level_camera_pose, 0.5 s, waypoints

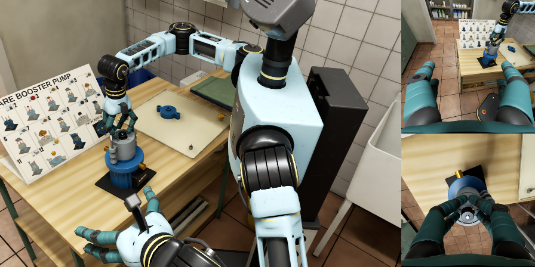R -215 670 843, 0 100 0, 75 0 66, 0, tips 19 -8 131, 19 8 131, -19 24 132, -19 -24 131. L -104 487 356, -56 43 71, 76 -8 65, 112, tips 19 66 131, 19 -66 131, -19 -66 131, -19 66 131. Base. Camera 1670, 5 62 78, 100 -8 0
R446668461500600500575500566000t500500500i500500500m500500500r500500500 L474622339444543571576492565112t500500500i500500500m500500500r500500500 B500500500

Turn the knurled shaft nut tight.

R445667458500600500515500599000m500501499
